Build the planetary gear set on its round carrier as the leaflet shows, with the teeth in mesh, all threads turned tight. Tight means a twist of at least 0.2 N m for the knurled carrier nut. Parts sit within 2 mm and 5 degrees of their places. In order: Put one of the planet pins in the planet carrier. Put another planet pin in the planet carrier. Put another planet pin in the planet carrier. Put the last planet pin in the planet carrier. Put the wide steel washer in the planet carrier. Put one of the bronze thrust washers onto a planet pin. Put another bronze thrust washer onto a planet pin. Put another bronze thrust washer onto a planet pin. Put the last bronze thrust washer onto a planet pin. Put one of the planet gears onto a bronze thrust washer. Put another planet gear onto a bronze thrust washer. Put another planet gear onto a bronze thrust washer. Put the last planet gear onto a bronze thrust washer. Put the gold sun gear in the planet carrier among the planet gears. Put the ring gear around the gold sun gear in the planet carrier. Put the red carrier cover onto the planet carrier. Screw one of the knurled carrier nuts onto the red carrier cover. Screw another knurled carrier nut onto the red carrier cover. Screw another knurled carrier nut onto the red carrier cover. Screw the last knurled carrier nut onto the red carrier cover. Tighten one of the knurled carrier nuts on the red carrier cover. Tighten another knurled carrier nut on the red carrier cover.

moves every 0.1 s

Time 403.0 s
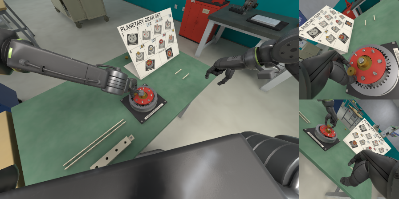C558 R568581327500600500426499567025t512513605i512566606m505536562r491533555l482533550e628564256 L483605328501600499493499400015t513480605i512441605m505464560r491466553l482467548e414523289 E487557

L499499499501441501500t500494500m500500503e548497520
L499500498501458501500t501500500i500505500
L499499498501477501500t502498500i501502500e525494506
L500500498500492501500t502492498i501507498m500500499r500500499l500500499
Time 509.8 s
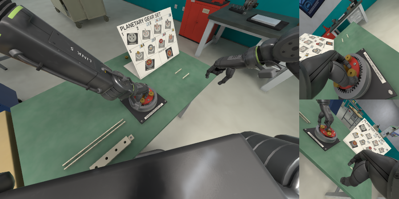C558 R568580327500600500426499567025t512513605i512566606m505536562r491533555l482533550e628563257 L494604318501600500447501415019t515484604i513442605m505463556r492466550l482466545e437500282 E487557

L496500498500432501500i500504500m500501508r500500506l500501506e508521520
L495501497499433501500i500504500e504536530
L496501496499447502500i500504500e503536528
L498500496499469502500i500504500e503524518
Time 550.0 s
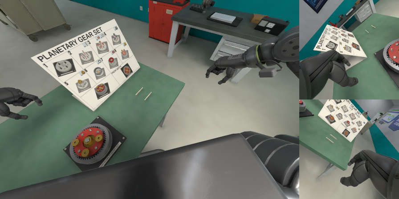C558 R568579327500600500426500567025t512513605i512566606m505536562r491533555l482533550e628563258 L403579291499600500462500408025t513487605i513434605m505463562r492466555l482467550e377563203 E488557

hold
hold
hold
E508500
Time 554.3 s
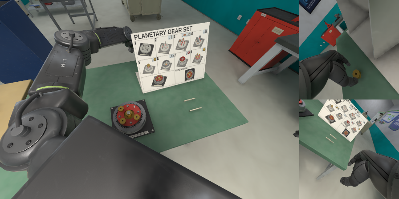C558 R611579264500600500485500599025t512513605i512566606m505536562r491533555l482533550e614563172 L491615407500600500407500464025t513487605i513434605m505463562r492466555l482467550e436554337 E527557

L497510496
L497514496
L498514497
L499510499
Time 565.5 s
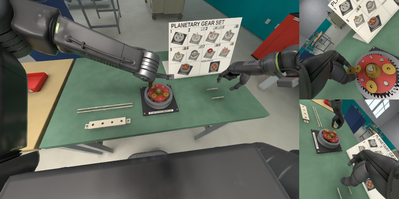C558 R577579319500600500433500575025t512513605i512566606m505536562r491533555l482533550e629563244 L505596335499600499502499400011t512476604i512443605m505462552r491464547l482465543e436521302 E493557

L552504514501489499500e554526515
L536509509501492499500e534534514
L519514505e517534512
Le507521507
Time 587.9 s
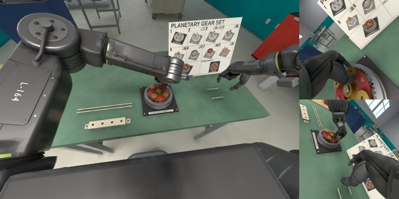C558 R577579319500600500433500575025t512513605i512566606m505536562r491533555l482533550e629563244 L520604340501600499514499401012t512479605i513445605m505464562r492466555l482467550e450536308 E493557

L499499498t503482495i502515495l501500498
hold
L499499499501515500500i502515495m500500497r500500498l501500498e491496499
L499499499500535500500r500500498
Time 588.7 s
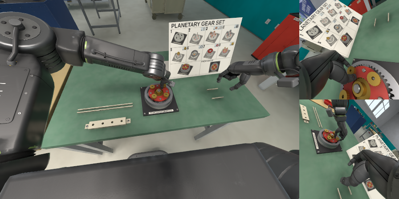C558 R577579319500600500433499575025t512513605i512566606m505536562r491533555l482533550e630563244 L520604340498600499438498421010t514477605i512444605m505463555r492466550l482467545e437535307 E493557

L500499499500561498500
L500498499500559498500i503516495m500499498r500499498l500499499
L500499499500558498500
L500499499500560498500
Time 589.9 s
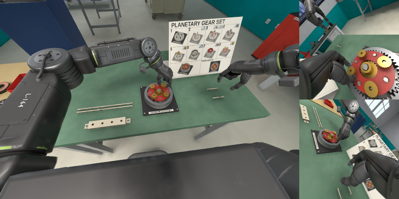C558 R577579319500600500433499575025t512513605i512566606m505536562r491533555l482533550e630563244 L520604340498600500401498516014t512479605i513443605m505462553r492465548l482466544e436554309 E493557

L499499499500440499500t501501500i500498500
L499499499501442498500t501502500i500498500
L499499498501445499500e508448492
L499499498501445499500e515465495
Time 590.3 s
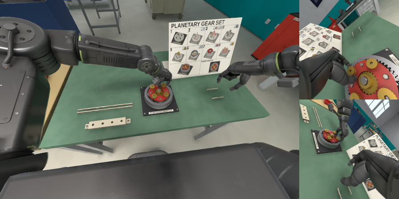C558 R577579319500600500433499575025t512513605i512566606m505536562r491533555l482533550e629563244 L520604340499600499414499449017t513481605i513441605m505462553r492465548l482466544e432537306 E493557

L499499498501443499500m500501503r500500502l500500501
L499498500501440499500t499500500m500501506r500500503l500500503
L499498500502438499500t499497500i499503500m500501509r500501507l501501506e537494503
L499498500502438500500t499495500i499505500m500500507
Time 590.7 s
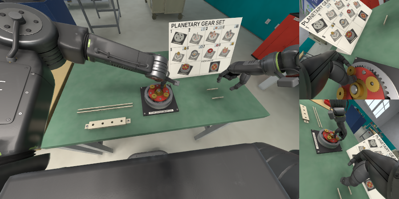C558 R577579319500600500433500575025t512513605i512566606m505536562r491533555l482533550e630563244 L520604340501600498470499405014t513480604i513442605m505464560r492466553l482467548e440532306 E493557

L500498499502442501500e539516506
L500498499501461501500t501500500i500506500
L499499499501480501500t502496499i501504499
Lt502491497i502510497m500500499r500500499l500499499
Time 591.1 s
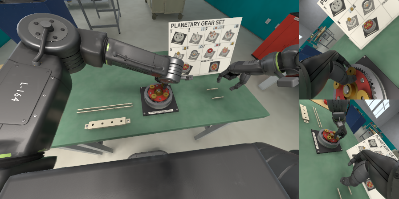C558 R577579319500600500433500575025t512513605i512566606m505536562r491533555l482533550e629563244 L520604340501600500513500401012t512479605i513445606m505464562r492466555l482467550e450536308 E493557

Lt502484495i502514495m500500497r500500497l500500498
Lt502483495i502514495
L499499499500505501500m500500497l501500498
L499499499500523500500t501485496m500500497r500500498l501500498e484496499
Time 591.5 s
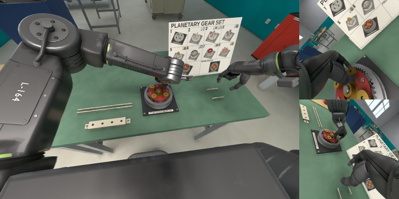C558 R577579319500600500433499575025t512513605i512566606m505536562r491533555l482533550e629563244 L520604340500600500510500401011t513478604i513445605m505463559r492466553l483467548e450536308 E493557

L499499499500543500500r500500498
L499499499500556500500m500500497r500500498l500500498e459498497
L499499499500561500500
L499499499500562499500m500500498r500500498l500500498
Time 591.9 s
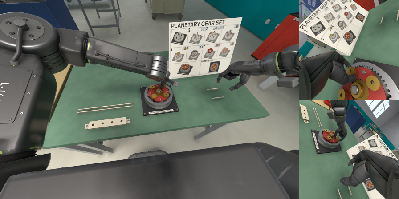C558 R577579319500600500433499575025t512513605i512566606m505536562r491533555l482533550e629563244 L520604340499600499448499415010t513477604i513445605m505463555r492467550l483467546e439535307 E493557

L499499499500562499500m500500498r500500498
L500499499500560498500
L500499499500559498500
L500499499500559498500i502516495m500499499r499499499l500499499
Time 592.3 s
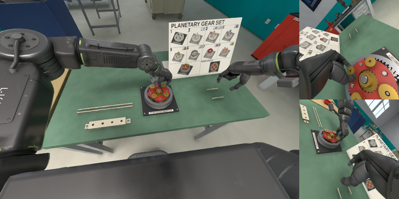C558 R577579319500600500433499575025t512513605i512566606m505536562r491533555l482533550e629563244 L520604340498600500404498471010t513477604i513444605m505463554r492467549l482467544e431542307 E493557

L500499499499561498500
L500499499499562499500
L500499498499560498500e542524507
L500499498499544498500t499486496r500499499l500499499
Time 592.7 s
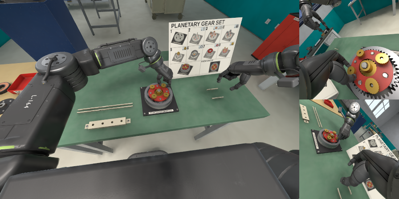C558 R577579319500600500433499575025t512513605i512566606m505536562r491533555l482533550e629563244 L520604340500600500409500542011t514477604i512445605m505462553r491466548l482466544e438556309 E493557

L500499498499521499500t499489497i502512497
L499499498500489500500t500495499i501504499l500499500
L499499499501462501500t501500500i500499500r500501501l500501501e471487497
L499499499501446501500t500501500i500498500
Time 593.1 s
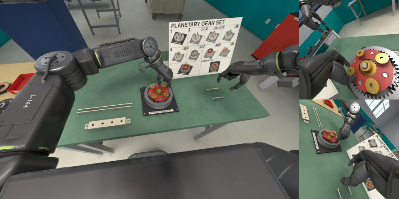C558 R577579319500600500433499575025t512513605i512566606m505536562r491533555l482533550e629563244 L520604340499600500404499527013t513478604i513443605m505462553r492466548l482466544e438556309 E493557

L499499499500440499500t501501500i500498500e471460493
L499499499500441498500t501501500i500499500
L499498498500443498500t501501500
L499499497500444499500e511457494
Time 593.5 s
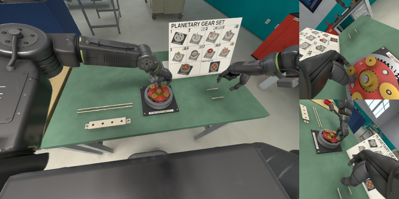C558 R577580319500600500433500575025t512513605i512566606m505536562r491533555l482533550e630563244 L520604340499600500410499457015t514480604i513442605m505462553r492466548l482466544e432540307 E493557

L499499498500442499500
L499499499501439499500
L499498501502438499500t498500500m500501502r500500502l501500501
L499498500502437500500t498495500m500501509r500500507l501501506e541497503
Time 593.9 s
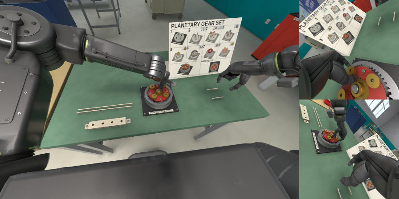C558 R577580319500600500433500575025t512513605i512566606m505536562r491533555l482533550e629563244 L520605340500600499461499408015t513480604i513441605m505463554r492466549l482466545e438533306 E493557

L500498500502438500500m500501509e542510505
L499498499501450501500e533519506
L499499499501471501500t501497499i500504499
Lt503492498i501509498m500500499r500500499l500499499
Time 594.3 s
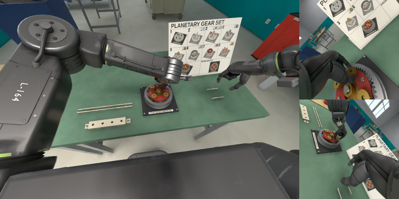C558 R577579319500600500433499575025t512513605i512566606m505536562r491533555l482533550e629563244 L519604340501600500512500401013t511479605i513443605m505464562r492466555l482467550e449537308 E493557

L499500499t503486496i502513497m500500497r500500497l500500498
Lt503484496i502513497
Lm500500497l501500498
L500499499500513500500i501513496m500500497r500500498l501500498e492496499
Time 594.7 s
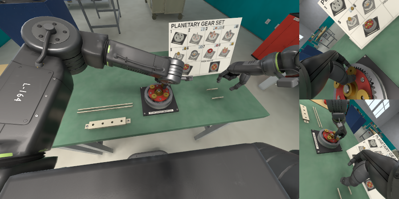C558 R577580319500600500433499575025t512513605i512566606m505536562r491533555l482533550e629563244 L520604340500600500513500401011t511478604i513445605m505464559r492466552l482467547e450537308 E493557

L500499499500533500500r500500498
L499499499500551500500m500500497r500500498l500500498e463496497
L499500499499559500500r500500498l500500498
L500499499499561500500e463503496
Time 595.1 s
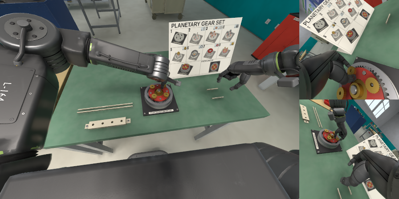C558 R577579319500600500433499575025t512513605i512566606m505536562r491533555l482533550e630563244 L520604340499600499455499411010t512477604i512445605m506464555r492467550l482467545e440536307 E493557

L500499499500562499500t501485496m500500498r500499498l500499498
L500499499500561498500
L500499499500559498500
L500499499500558498500
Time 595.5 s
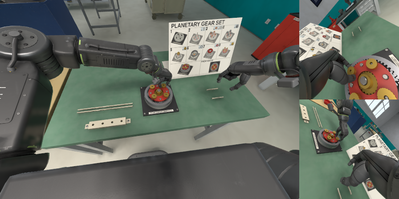C558 R577579319500600500433499575025t512513605i512566606m505536562r491533555l482533550e630563244 L520604340499600500407498463010t511477604i512444605m506464554r492466548l482466544e431541307 E493557

L500499499500559499500m500499499r500499499l500499499
L500499498500561499500
L500500498500563499500e536529506
L500499497499554498500
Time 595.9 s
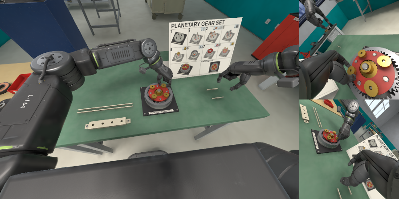C558 R577580319500600500433500575025t512513605i512566606m505536562r491533555l482533550e629563244 L520604340499600500406499535011t512477605i512444605m506463553r492465548l482465543e436556309 E493557

L500499497499534499500t500486496r499499499
L500499497500505500500t500492498i501508498r500499500
L499499498501475501500t500499500i500501500r500501500e481489499
L499500499501453501500t501500500i500498500r500501500
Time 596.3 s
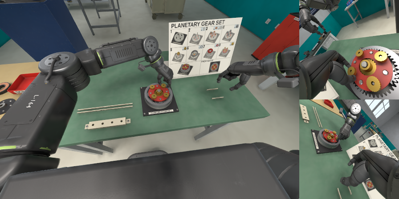C558 R577579319500600500433499575025t512513605i512566606m505536562r491533555l482533550e629563244 L520604340500600500406500535013t511479605i512444605m506463553r492465547l482465543e440556309 E493557

L498500499500442500500t501500500i500497500
L499499499500440499500t501501500i500497500e478453492
L499498498500443499500t501501500
L499498498500446499500t501501500i500499500e508445492
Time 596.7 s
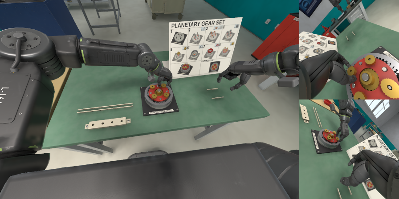C558 R577579319500600500433500575025t512513605i512566606m505536562r491533555l482533550e630563244 L520604340499600499406499465016t512480605i512441605m506463553r492465547l482465543e432542307 E493557

L498499497500446500500e509472496
L499499498501444500500i500501500
L499499500502441500500t500501500i500500501m500501503r500500503l500501501
L499498501502439499500t500497500i500499500m500501510r500501508l500502507
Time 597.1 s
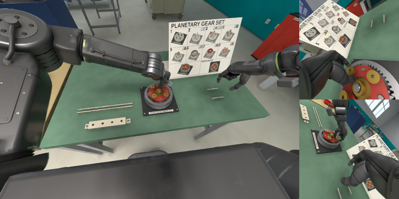C558 R577579319500600500433500575025t512513605i512566606m505536562r491533555l482533550e630563244 L520605339500600498449498414016t512480605i512441606m506463554r492465549l482466543e436534306 E493557

L499498500502438500500t500494500i500499500
L499498500502440501500e542511505
L499499499502456501500t501498500i500502500
L499499499t502494498i501507499m500499499e518512503
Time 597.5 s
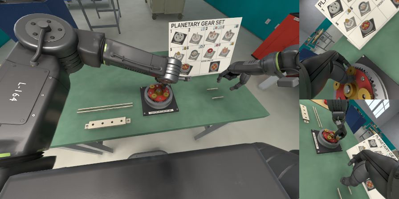C558 R577579319500600500433499575025t512513605i512566606m505536562r491533555l482533550e629563244 L519604340501600500510500401014t510479605i513441605m506464562r492466555l482467550e448536308 E493557

L499499499501492501500t503488496i501512497m500500497r500500498l501500498
Lt503484495i502514496
Lm500500497r500500497
L499499500500502500500t503484496m500500497l501500498
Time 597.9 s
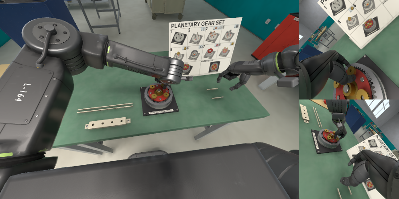C558 R577579319500600500433500575025t512513605i512566606m505536562r491533555l482533550e629563244 L520604340500600500513500401010t511477604i513444605m506463559r492466553l482467548e450538308 E493557

L500499500500519500500r500500498e488495499
L500499500500539500500m500500497r500500498l500500498e473494498
L500499500500554500500r500500498l500500498
L499499499500561500500e459501496
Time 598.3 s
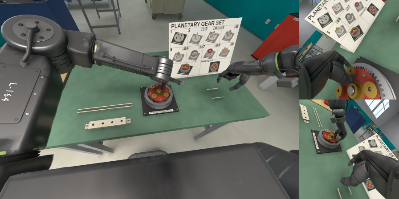C558 R577579319500600500433499575025t512513605i512566606m505536562r491533555l482533550e630563244 L520605340499600499468499405011t512477605i513445605m506463556r492466550l482467545e442536308 E493557

L500499499500562499500m500500498r500500498l500499498
L500499499500563499500
L500499499500561499500
L500498499500558498500t501486495i502513496m500499498r500499499l500499499
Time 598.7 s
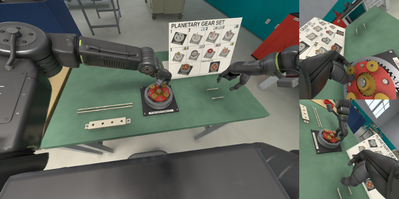C558 R577580319500600500433499575025t512513605i512566606m505536562r491533555l482533550e630563244 L520605340498600499412498452010t512476605i513444605m506463554r492466549l482466544e432539307 E493557

L501499499500558498500
L501499499500560498500
L500499498500562498500
L500499498500562499500i502512497r500499499e541525507
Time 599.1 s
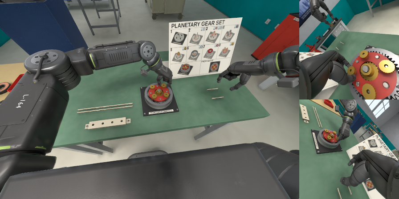C558 R577579319500600500433500575025t512513605i512566606m505536562r491533555l482533550e630563244 L520605340499600500402499522011t512477604i513444604m506462553r492465548l482465543e434554308 E493557

L500498497499548499500
Lt501486496i502511497
L500499497500496500500t500494499i500505499
L499499498501468501500t500499500i499499500r500501501e474486498
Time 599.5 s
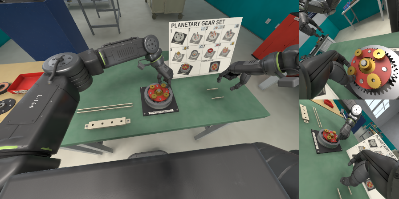C558 R577579319500600500433500575025t512513605i512566606m505536562r491533555l482533550e629563244 L520604339500600499410500544012t511478604i513445605m506462553r492465547l482465543e442557309 E493557

L499499498501449501500t500501500i499498500
L498499499500440500500i500497500
L499499499500440499500i500499500e483450492
L499499498500443499500
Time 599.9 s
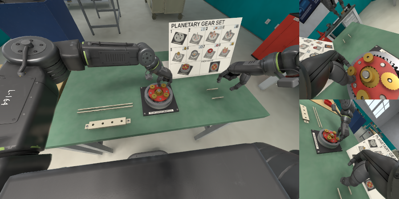C558 R577579319500600500433500575025t512513605i512566606m505536562r491533555l482533550e630563244 L520605340499600500403499476015t511480604i513442605m506462553r492466548l482465543e432546308 E493557

L499499497500445499500i500501500e512451493
L498499497500444499500t501499500
L498499499501442499500
L499498501502440500500
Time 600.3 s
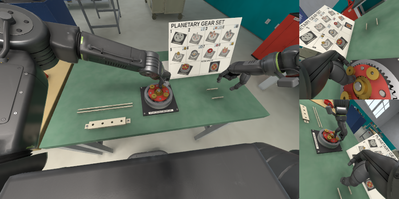C558 R577579319500600500433499575025t512513605i512566606m505536562r491533555l482533550e629563244 L520605339500600498440498420014t512479604i513442605m506462553r492466548l482465543e436532306 E493557

L499498501502438500500t501496500i500499500m499501510r500501507l500502507
L499498500502437501500t501495500
L499498499502445501500t501499500e537517506
L499498499502465501500t502494498i501506499m500500502r499499501l500500501
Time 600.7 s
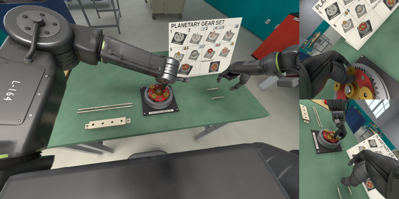C558 R577579319500600500433499575025t512513605i512566606m505536562r491533555l482533550e629563244 L520604340501600499506499400013t511478605i513441605m505464562r492467555l482467550e448533307 E493557

L499499499t503488497i501512498m500500498r500500498l501499498
Lt502485496i501514497
Lm500500497r500500498
Lt502484495i501513496m500500497r500500498l500500498
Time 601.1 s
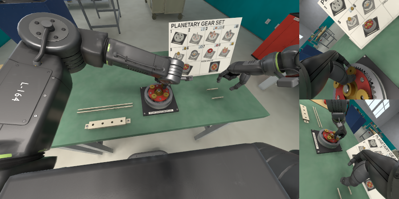C558 R577579319500600500433500575025t512513605i512566606m505536562r491533555l482533550e629563244 L520604340501600500513500401010t512477604i513444605m505464559r492467553l483467547e450536308 E493557

L499499500500507501500r500500498
L499499500500527501500m500500497r500500498l500500498e482496499
L499499500500546500500t502485496r500500498l500500498
L499499500500558500500e459499497
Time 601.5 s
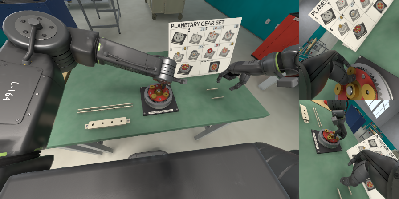C558 R577579319499600500433499575025t512513605i512566606m505536562r491533555l482533550e629563244 L520604340500600500479500402010t512477604i512444605m505464556r492467550l482467545e445535308 E493557

L499500499500561499500m500500498r500500498l500499498
L499499499500562499500
L500499499500562499500
L500499500500560499500m500499499r500499499l500499499
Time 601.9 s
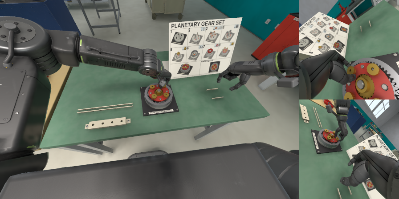C558 R577580319500600500433499575025t512513605i512566606m505536562r491533555l482533550e629563244 L520605339498600499418498443010t513476604i512444605m505464554r492467549l482466544e433537306 E493557

L500499500500559498500
L500499499500559498500
L500499499499561498500
L501499498499562498500t499485495m500499499r499499499
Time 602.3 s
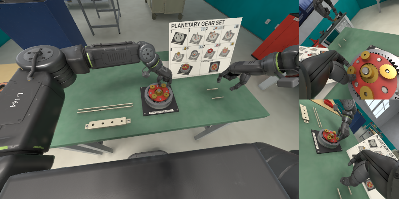C558 R577579319500600500433499575025t512513605i512566606m505536562r491533555l482533550e630563244 L520604340498600500401498511010t513476604i512444605m505463553r492466548l482465543e432551308 E493557

L501499497499558498500e541524506
L500499497499540498500
L500499498500516499500t499490497i502509497
L500499499500484500500t500497499i500502499e488492499
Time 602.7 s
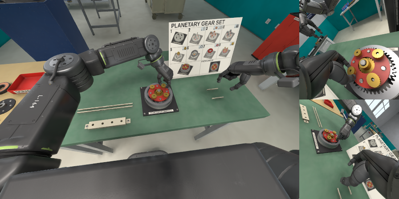C558 R577579319500600500433499575025t512513605i512566606m505536562r491533555l482533550e629563244 L520604339500600500413500550012t512477604i513445604m505462553r491465547l482465543e442557309 E493557

L500499499500459501500t501500500i500499500
L499499499500444500500t501500500i499498500
L499499499500440499500t502501500i500498500
L499499498501441498500i500498500e490445492
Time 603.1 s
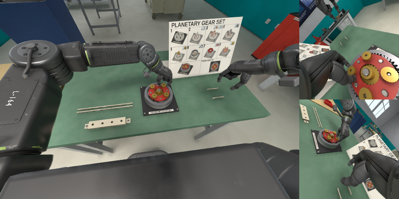C558 R577579319500600500433499575025t512513605i512566606m505536562r491533555l482533550e630563244 L520604340498600500401498487015t513479604i512442604m505462553r491465547l482465543e432548308 E493557

L499499497500444499500e505443492
L499498497500445499500i500500501e513457494
L499499498500444499500i500501500
L499498500501441499500t500501500i500501500m500501503r500500501l500500501
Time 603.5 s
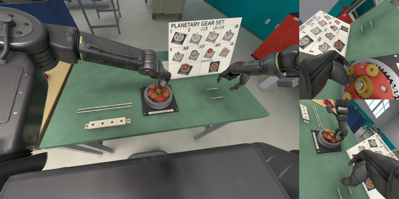C558 R577579319500600500433499575025t512513605i512566606m505536562r491533555l482533550e629563244 L520605339499600498431498427015t513479604i512441605m505462553r491465547l482465543e434533306 E493557

L499498501502439500500t499500500i501500500m500502510r500501505l500502506
L499498501502437500500t499496500i500499500r500501508l501502507e541497503
L499498500502438501500l501502506e542513506
L500498499502452501500t500496500m500499502e532519506
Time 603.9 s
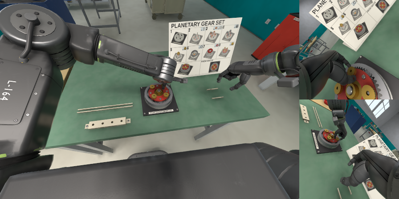C558 R577579319500600500433499575025t512513605i512566606m505536562r491533555l482533550e629563244 L520604340501600499498499400014t511479605i513440605m505464562r491466555l482467550e446533307 E493557

L499499498501473501500i500504499
Lt502492498i501509499m500500498r500500499l500500498
L498500499t502487496i502514497m500500497r500500497
Lt502486496i502512497l501500498
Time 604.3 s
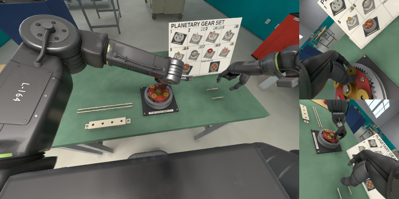C558 R577580319500600500433500575025t512513605i512566606m505536562r491533555l482533550e629563244 L520604340500600500513500401011t512477604i513444605m505464560r491466553l482467548e450537308 E493557

Lt502485496i502513497m500500497l501500498
Lm500500497r500500498
Lr500500498l500500498
L500500500i501512496m500500497r500500498l500500498
hold
Lm500500498r500500498l500500498
